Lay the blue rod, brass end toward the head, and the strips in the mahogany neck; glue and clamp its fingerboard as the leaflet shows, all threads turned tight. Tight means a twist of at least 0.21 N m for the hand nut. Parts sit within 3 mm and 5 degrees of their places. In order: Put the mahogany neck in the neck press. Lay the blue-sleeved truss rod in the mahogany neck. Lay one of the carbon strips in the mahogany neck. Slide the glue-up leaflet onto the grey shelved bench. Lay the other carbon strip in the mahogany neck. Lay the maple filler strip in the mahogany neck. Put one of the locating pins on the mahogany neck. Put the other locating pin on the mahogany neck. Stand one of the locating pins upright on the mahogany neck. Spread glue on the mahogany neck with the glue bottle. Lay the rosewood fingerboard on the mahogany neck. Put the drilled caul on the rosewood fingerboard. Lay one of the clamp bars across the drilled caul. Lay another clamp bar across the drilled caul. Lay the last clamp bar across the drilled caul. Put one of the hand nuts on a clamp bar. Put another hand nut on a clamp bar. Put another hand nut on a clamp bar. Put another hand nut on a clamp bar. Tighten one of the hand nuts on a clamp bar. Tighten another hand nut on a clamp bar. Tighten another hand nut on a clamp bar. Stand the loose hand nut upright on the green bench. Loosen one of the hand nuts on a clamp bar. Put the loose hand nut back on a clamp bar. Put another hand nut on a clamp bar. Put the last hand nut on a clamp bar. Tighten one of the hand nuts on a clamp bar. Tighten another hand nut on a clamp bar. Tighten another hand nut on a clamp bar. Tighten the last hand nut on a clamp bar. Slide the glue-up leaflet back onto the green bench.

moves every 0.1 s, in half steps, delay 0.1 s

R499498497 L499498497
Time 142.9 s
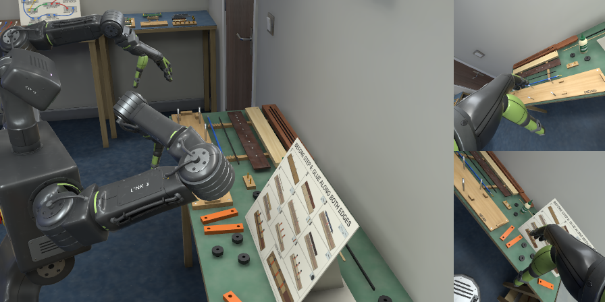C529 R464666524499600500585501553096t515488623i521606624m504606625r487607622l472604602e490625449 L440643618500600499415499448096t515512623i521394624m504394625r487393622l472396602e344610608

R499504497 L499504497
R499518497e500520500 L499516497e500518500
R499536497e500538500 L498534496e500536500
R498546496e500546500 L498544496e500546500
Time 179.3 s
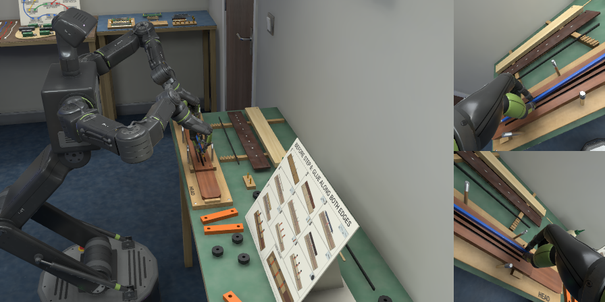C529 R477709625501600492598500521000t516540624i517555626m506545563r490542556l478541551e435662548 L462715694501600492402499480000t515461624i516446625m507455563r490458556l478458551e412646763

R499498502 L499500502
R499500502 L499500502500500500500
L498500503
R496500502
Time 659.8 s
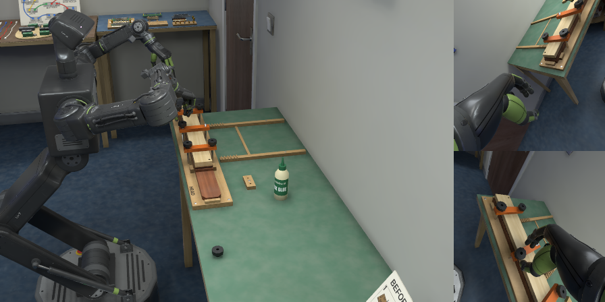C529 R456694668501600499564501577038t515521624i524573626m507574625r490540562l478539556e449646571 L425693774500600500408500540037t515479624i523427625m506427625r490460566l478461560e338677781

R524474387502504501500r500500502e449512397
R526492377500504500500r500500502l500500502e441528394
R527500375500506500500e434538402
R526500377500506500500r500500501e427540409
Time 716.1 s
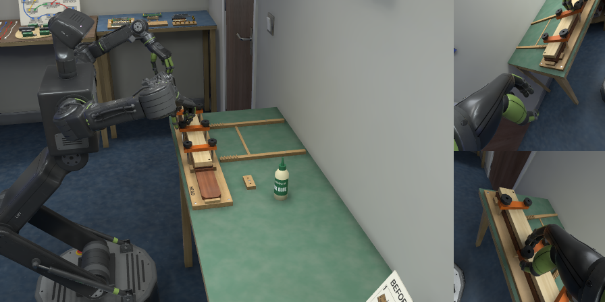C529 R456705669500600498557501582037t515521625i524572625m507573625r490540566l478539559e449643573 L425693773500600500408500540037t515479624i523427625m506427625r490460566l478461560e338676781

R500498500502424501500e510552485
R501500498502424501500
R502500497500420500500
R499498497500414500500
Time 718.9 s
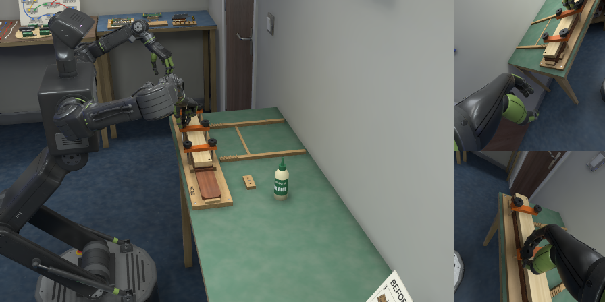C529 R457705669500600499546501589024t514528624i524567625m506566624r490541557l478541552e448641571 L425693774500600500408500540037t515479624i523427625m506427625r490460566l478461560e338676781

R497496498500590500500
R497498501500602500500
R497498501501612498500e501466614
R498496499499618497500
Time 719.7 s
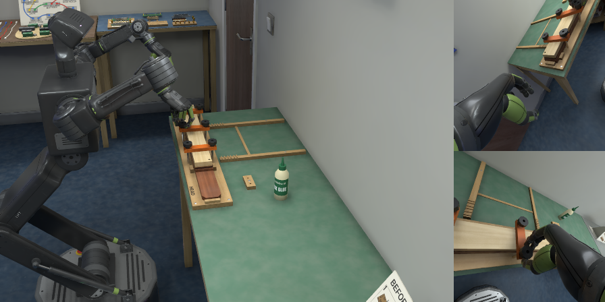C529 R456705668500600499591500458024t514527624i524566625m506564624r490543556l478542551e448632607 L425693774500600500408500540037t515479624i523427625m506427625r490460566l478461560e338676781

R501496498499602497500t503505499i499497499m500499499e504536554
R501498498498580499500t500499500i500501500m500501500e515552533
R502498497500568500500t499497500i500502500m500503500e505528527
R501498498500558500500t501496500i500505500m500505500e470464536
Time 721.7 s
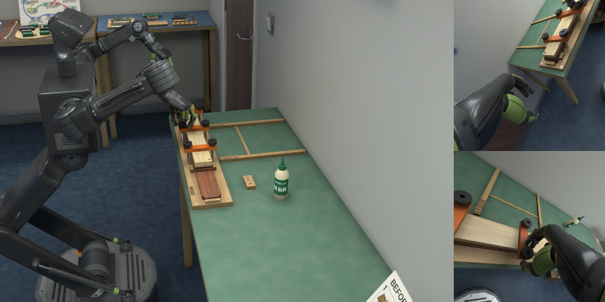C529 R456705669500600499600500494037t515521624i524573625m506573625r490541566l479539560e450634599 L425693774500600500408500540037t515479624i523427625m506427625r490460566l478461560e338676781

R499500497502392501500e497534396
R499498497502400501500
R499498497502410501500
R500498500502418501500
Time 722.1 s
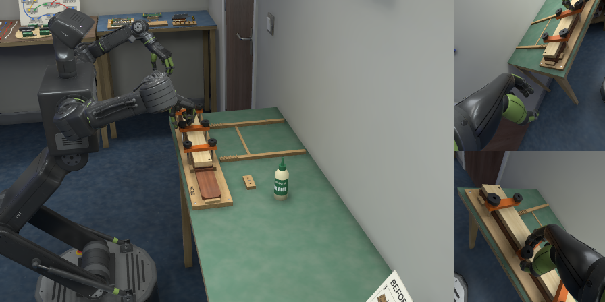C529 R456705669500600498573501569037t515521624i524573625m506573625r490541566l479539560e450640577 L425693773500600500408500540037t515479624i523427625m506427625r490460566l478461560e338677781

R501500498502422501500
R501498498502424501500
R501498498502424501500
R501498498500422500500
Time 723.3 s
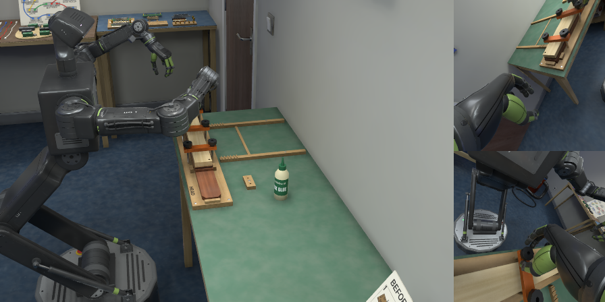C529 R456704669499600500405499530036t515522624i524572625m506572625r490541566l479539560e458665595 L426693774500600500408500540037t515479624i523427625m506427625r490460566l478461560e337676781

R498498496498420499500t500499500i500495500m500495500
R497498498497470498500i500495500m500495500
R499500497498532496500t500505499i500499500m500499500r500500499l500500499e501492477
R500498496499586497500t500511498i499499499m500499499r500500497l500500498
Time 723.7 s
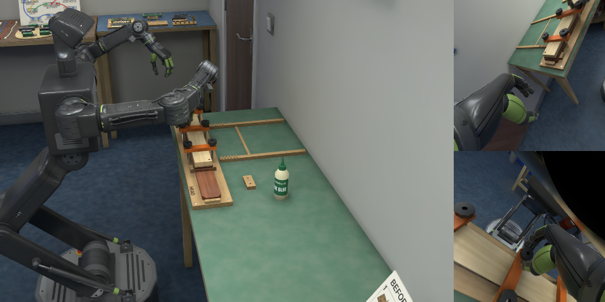C529 R456705669499600500403499475029t515522625i524566625m506566625r490541566l479539560e457663609 L425693774500600500408500540037t515479624i523427625m506427625r490460566l478461560e338676781

R502498494500614500500t501516496i499496498m500497498l501500497
R500498496500620500500t504515497m500495498r500500497e496492391
R499498497500620500500i499494499m500493498r500500497l501501497
R498498499501620498500r500500497
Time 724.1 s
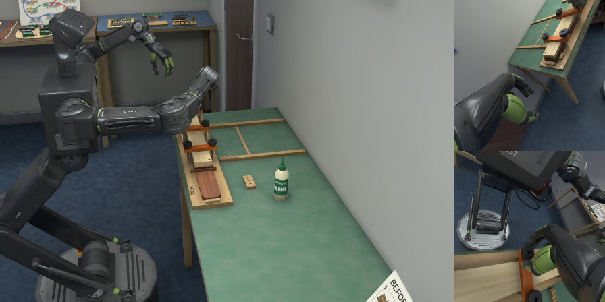C529 R456705669500600499411500546025t512527624i524566625m506567625r490541563l479539557e457663590 L426693773500600500408500540037t515479624i523427625m506427625r490460566l478461560e338677781

R499498497501610498500t505512497r500500497l500500498e477466417
R499498497503598499500r500500497l500500498
R500498496503590499500e474440455
R500498496503582499500t505513497i499493498m499493497r500501497l500501498
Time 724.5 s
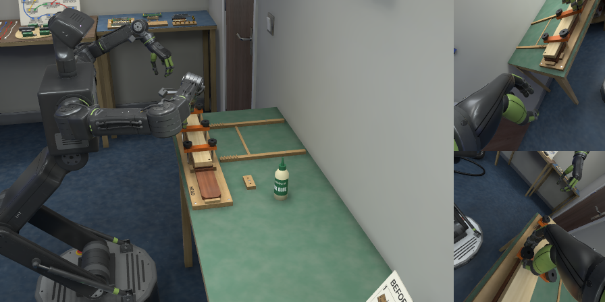C529 R456705669500600498472501596024t513526624i524566625m506566625r490541560l479540554e453656573 L425693774500600500408500540037t515479624i523427625m506427625r490460566l478461560e337676781

R500498496501576498500
R500496496501574498500
R499498494500574500500r499501499l500501499
R499498497500576500500e501478524
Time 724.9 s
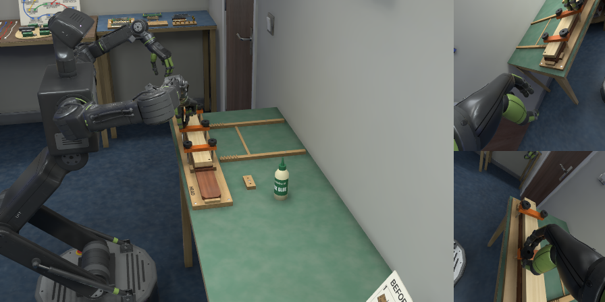C529 R457705669500600499529501596024t515527624i524566625m506566625r490541557l479541552e449643570 L425693774500600500408500540037t515479624i523427625m506427625r490460566l478461560e338676781

R499496497501578498500
R499498497501586498500t503511498r500501499
R499498497500598500500t503507499i499494499m500496499l500500499e505462586
R499498497500608500500
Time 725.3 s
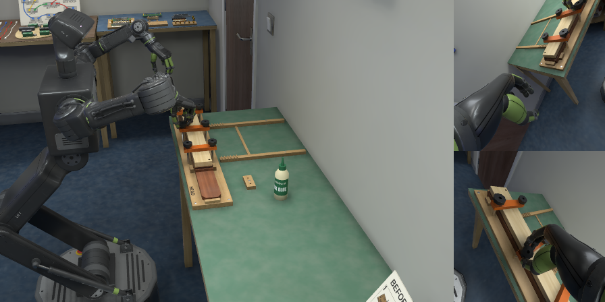C529 R457705669500600499577500563024t515527624i524566625m506565624r490542556l478542551e449639578 L425693774500600500408500540037t515479624i523427625m506427625r490460566l478461560e338676781

R499498497500616500500t502508498e497470617
R499498494500618500500
R499498494498620499500t503511497i498494498e490492610
R498498496498620499500t503509498i498495498
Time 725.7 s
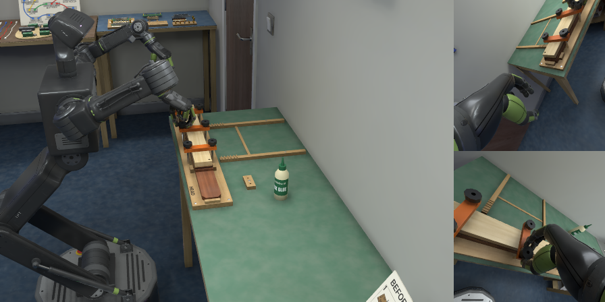C529 R457705669500600500599500485025t515526624i524566625m506565625r490543556l478542551e449633600 L425693774500600500408500540037t515479624i523427625m506427625r490460566l478461560e338676781

R498498496500618500500e486508586
R498498496500606500500t501505499i500497499m500499499e500530559
R498498496500584500500t500501500i501500500m500500501e515554536
R498498496500568500500t501498500i500502500m500502500
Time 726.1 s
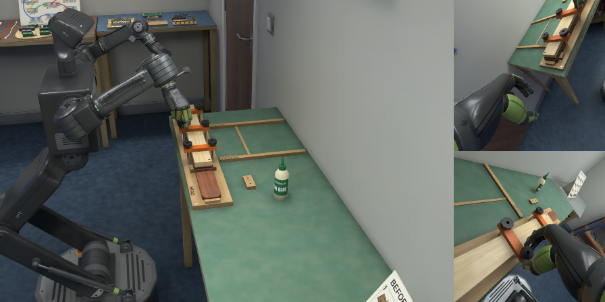C529 R456705669501600499554499416025t514525624i524566625m506565625r490543556l478542551e447636618 L425693774500600500408500540037t515479624i523427625m506427625r490460566l478461560e338676781

R499500497500562500500t502496500i500504500m500504500e475474536
R500498500500542500500t502496500i500506501m500506500r500499502l500499501e461444535
Rt502497500m500506501r500497503l501498505
R499498497t500499500r500498506l501499504
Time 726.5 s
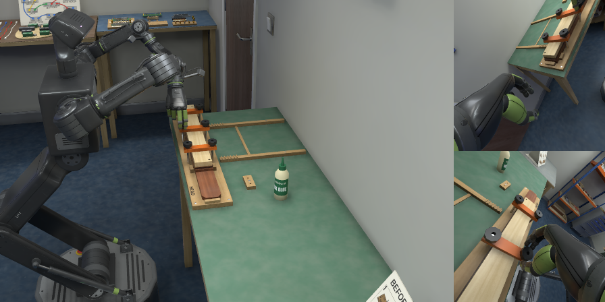C529 R456705669500600499513499401034t515521624i524570625m506569625r490543556l478541551e445634623 L425693774500600500408500540037t515479624i523427625m506427625r490460566l478461560e338676781

Ri499501500m501502500r500499504l501498504
Rt500501500l501499504
Rt500501500r500500502l500500504
R498498499500482500500r500500502e505506496
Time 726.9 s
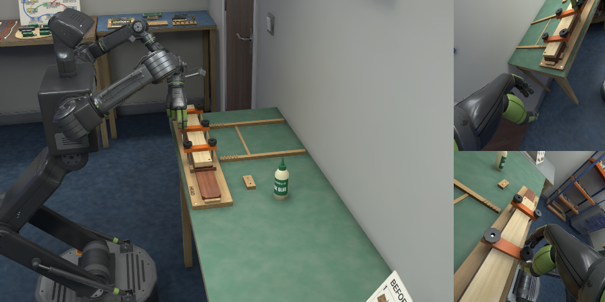C529 R456705668500600499512499401038t515520624i524573626m506573625r490540561l479539556e444634624 L425693773500600500408500540037t515479624i523427625m506427625r490460566l478461560e338676781

R497498498500438500500r500500502l500500502e524530473
R499498497500400500500r500500502e518506457
R500498496503384499500r500500502e502474449
R499496497501382498500r500500502
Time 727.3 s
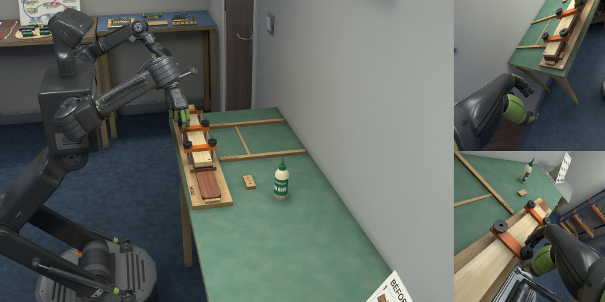C529 R456705669500600499551499414037t515521624i523573626m507573625r490540564l478539560e447636618 L425693774500600500408500540037t515479624i523427625m506427625r490460566l478461560e338676781

R497498498500382500500
R498498499500384500500
R499498497500384500500
R499498497500384500500
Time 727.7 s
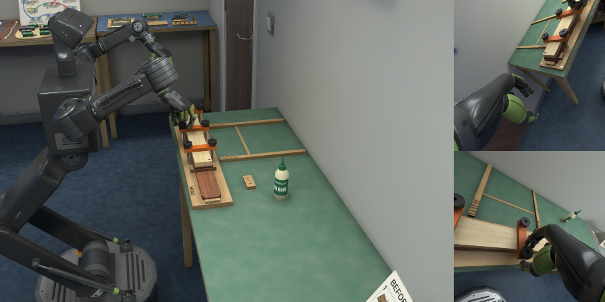C529 R456705669500600499599500485037t515521624i523573626m507573625r490540566l478539560e449633601 L425693774500600500408500540037t515479624i523427625m506427625r490460566l478461560e338676781

R499498497500388500500
R499500497502394501500e495536402
R500498500502406501500
R500498500502418501500
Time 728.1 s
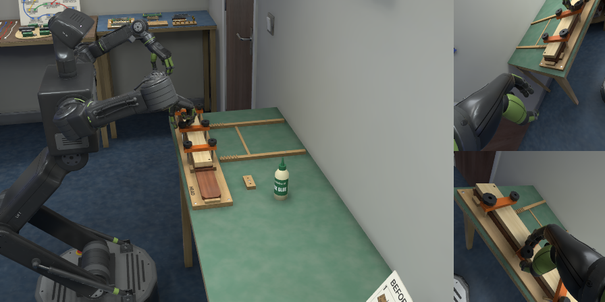C529 R456705669500600498577501564037t515521624i523573626m507573625r490540566l478539560e450640578 L425693773500600500408500540037t515479624i523427625m506427625r490460566l478461560e338676781

R501498498502422501500
R501500498502424501500
R501498498502424501500
R501498498500422500500e517558503
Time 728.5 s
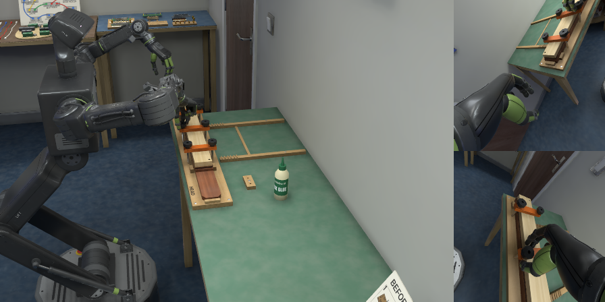C529 R456705669500600499527501596037t515521624i523573626m507573625r490540566l478539560e449647570 L425693774500600500408500540037t515479624i523427625m506427625r490460566l478461560e338677781

R501500498500418500500
R499500497500412500500
R498500499500404500500
R498498499500392500500
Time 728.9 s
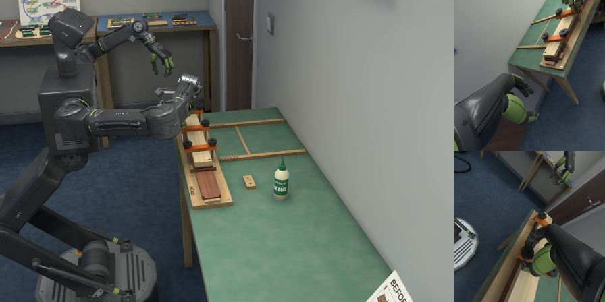C529 R456705669500600499467501594037t515521624i523573626m507573625r490540566l478539560e453659573 L425693774500600500408500540037t515479624i523427625m506427625r490460566l478461560e338677781

R497498498500384500500e521520601
R497498498500380500500
R497500498500382500500t500505500i500493500m500495500e505498612
R499500497498382499500e496482611
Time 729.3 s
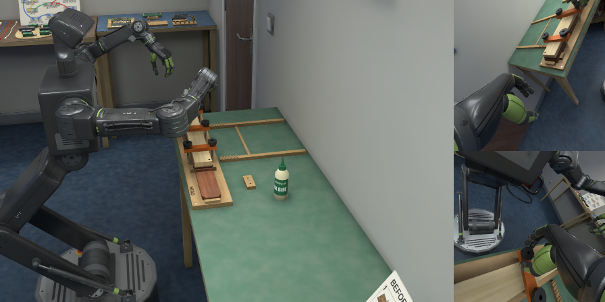C529 R456705669499600500408500539037t515521624i523573626m507573625r490540566l478539560e458665592 L425693774500600500408500540037t515479624i523427625m506427625r490460566l478461560e338676781

R499498497499404497500t500505500i500493499m500495500e492474587
R498496499499450497500t499499500m500495500
R499498494498508496500t500504499i500497499m500499499
R500498496498566496500t500510498i500496499m500498499r500500498l501501498e504496448
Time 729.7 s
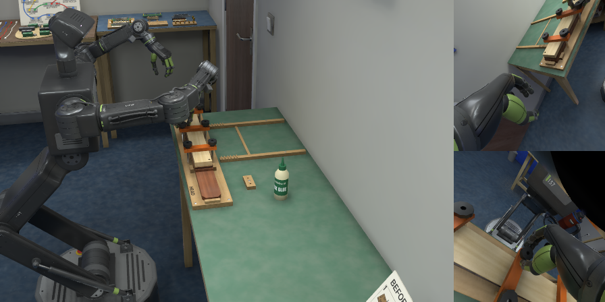C529 R456705669499600500403499475028t516523625i524566625m507567625r490540566l478539560e457662609 L425693774500600500408500540037t515479624i523427625m506427625r490460566l478461560e338676781

R500500496498604499500t501516496i499493498m499496498r500500497
R499498497500618500500r500500497l501500497
R499498497500620500500t505514497i498492498m500494498r500500497l501500497
R499498497501620498500m500494498r500500497e482480394
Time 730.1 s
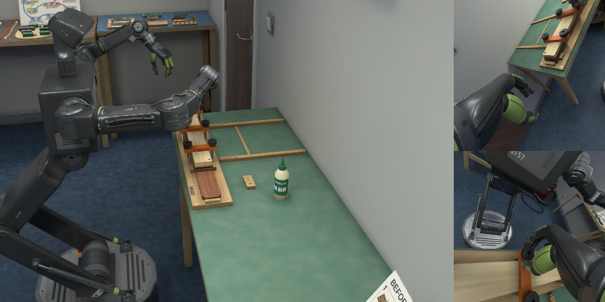C529 R456705669500600499408501538024t512526624i524565625m506566624r490540563l479540558e457662593 L426693773500600500408500540037t515479624i523427625m506427625r490460566l478461560e338676781

R499498497501614498500t506513497r500500497l500500498
R499498497503602499500r500500497l500500498
R502498497503592499500e475450449
R500498496503584499500t507513497r500501497l500501498
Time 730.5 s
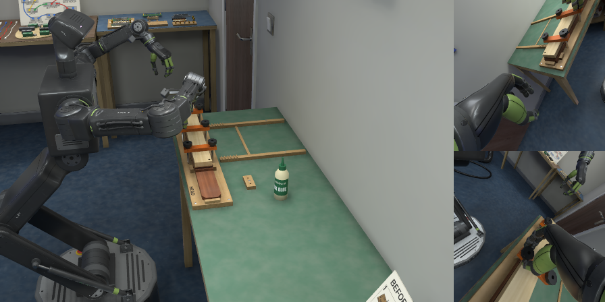C529 R456705669500600498465501594024t513526624i524565625m506566624r490540560l479540554e453657574 L425693774500600500408500540037t515479624i523427625m506427625r490460566l478461560e338677781

R500498496501578498500
R500498496501574498500e479432503
R500498496501574498500i498491498r499501499l500501499
R500498496499576497500e498472522
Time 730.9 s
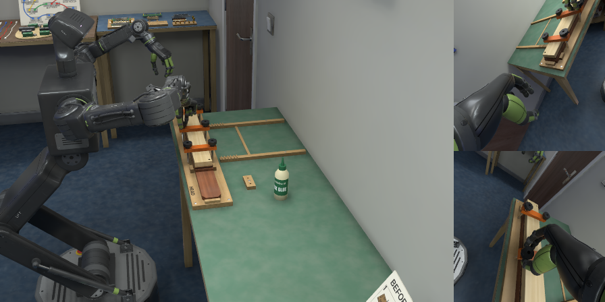C529 R456705669500600499523501597025t514526624i524565625m506566625r490541557l479540552e449644570 L425693774500600500408500540037t515479624i523427625m506427625r490460566l478461560e338676781

R500498496498576499500
R500498496500580500500i498490497r500502499l500501499
R500498496501592498500
R499498494499604497500e503462596
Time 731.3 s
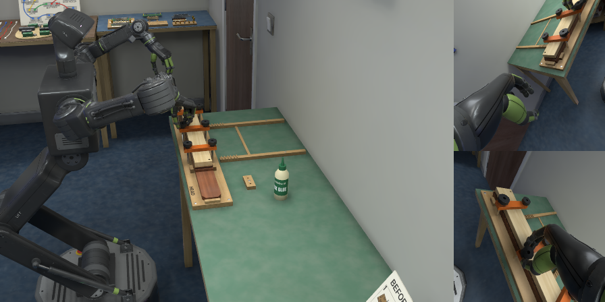C529 R457705669499600499572501570025t515526624i524566626m506566625r490542556l478542552e449639576 L425693774500600500408500540037t515479624i523427625m506427625r490460566l478461560e338676781

R499498494498612499500
R499498497500618500500e494472619
R498498499500620500500
R498498499498618499500t507514497i498490497m500496499
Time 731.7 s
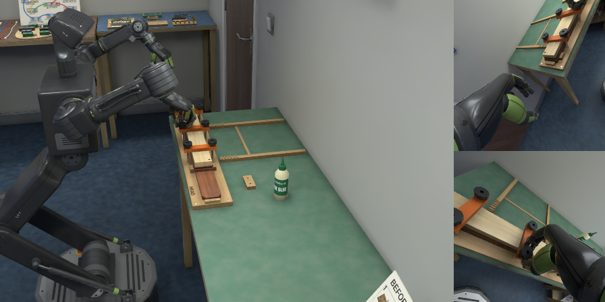C529 R457705668500600500600500496024t514526624i524566626m506564624r490543556l478542551e449633598 L425693774500600500408500540037t515479624i523427625m506427625r490460566l478461560e338676781

R499498497500618500500e488506590
R499498497500616500500t507511498i499492498m500498499
R498498499500598500500t502504499i500498499m500499499e508544550
R498500499500578500500t499500500i500502500m500501500e518558528
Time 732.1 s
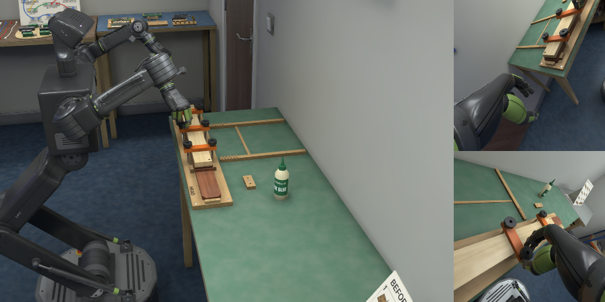C529 R456705668501600499562499421025t514525624i524565625m506564624r490543556l478542551e447634616 L425693774500600500408500540037t515479624i523427625m506427625r490460566l478461560e338676781

R499500497501566503500t500497500i500504500m500503500e496512528
R498500499501554503500t502495500i500505500m500506500e466456535
R500498500501530498500t503496500i500506500m500506501r500498503l501498503
R500496500501510498500t502498500m500505501l500499503e486482510
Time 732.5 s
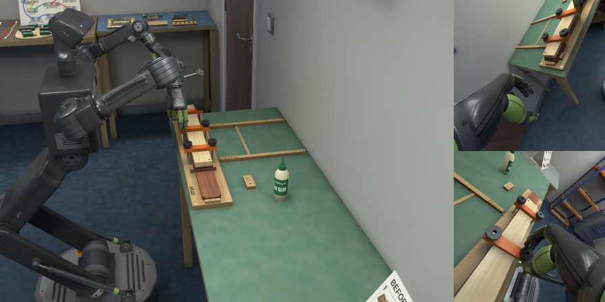C529 R456705668500600499516499401032t513522624i524569625m506567624r490543556l478542551e446636623 L426693773500600500408500540037t515479624i523427625m506427625r490460566l478461560e338676781

R499498497t501500500r500498506l500499504
Rt501501500l500499502
R499500497502480501500l501498504e507508493
R499498497502436501500r500500502l501499504e526530469
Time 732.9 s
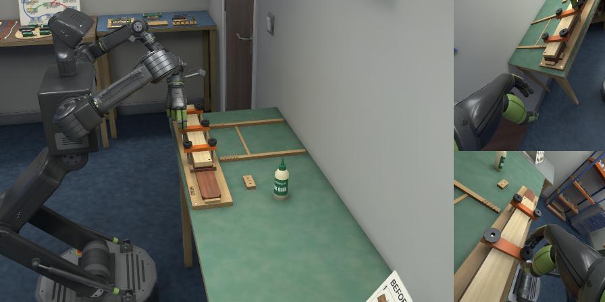C529 R456705669501600499511499401038t514520624i524573625m506572625r490541562l478540555e444633624 L425693774500600500408500540037t515479624i523427625m506427625r490460566l478461560e338676781

R499498497500400500500r500500502l501499503e518508457
R499498497500386500500r500500502e502476452
R498496499500382500500r500500502l500500501
R498496499500382500500r500500502
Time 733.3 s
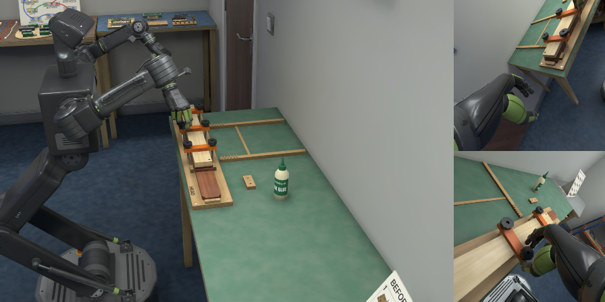C529 R457705668500600499568499427037t515521624i524573625m506572625r490540564l479539559e447634615 L425693774500600500408500540037t515479624i523427625m506427625r490460566l478461560e338676781

R499498497501384498500
R499500497500384500500
R499500497500384500500
R499498497502388501500
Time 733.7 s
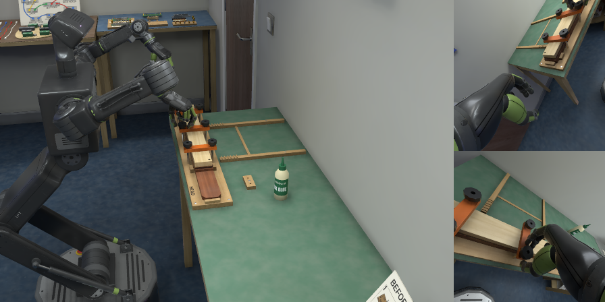C529 R457706669500600498600500506037t515521624i524573625m506572625r490540566l479539560e449634596 L425693774500600500408500540037t515479624i523427625m506427625r490460566l478461560e338676781

R499498497502396501500e496536405
R498498499502408501500
R500498500502418501500
R501498498502422501500
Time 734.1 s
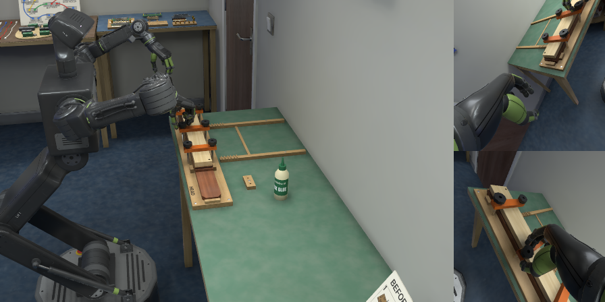C529 R456706669500600498566501575037t515521624i524573625m506572625r490540566l479539560e449641575 L425693773500600500408500540037t515479624i523427625m506427625r490460566l478461560e338676781

R501500498502424501500
R501498498502426501500
R501498498500426500500e519576500
R501498498500418500500e528614520
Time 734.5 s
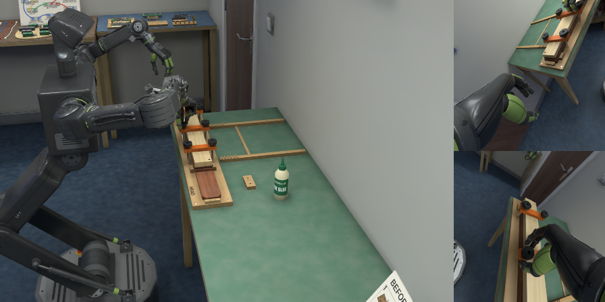C529 R456705669500600499515501599037t515521624i524573625m506572625r490540566l479539560e450649569 L425693774500600500408500540037t515479624i523427625m506427625r490460566l478461560e338676781

R499502497500408500500e527612543
R499502497500398500500t500505500i500495500m500496500
R498500499500388500500
R496496500500408500500t500505500i500495500m500496500
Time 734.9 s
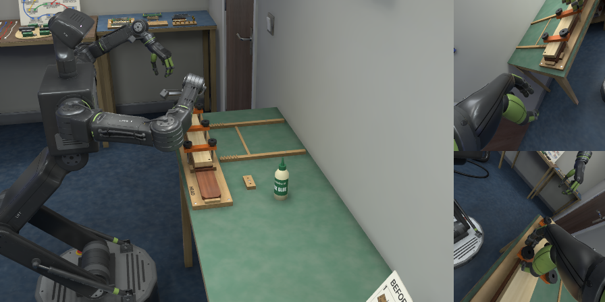C529 R456706669500600499450501587035t515522624i524572625m506571625r490540566l479539560e455669577 L425693774500600500408500540037t515479624i523427625m506427625r490460566l478461560e338677781

R496498500500454500500t500504500i500495500m500496500
R499498497498514499500t500499500i500495500m500496500
R499498497498572499500t500503499i500499500m500500499
R499498497499604497500t500509498i499498499m500498499r500500498l500500498e484480421
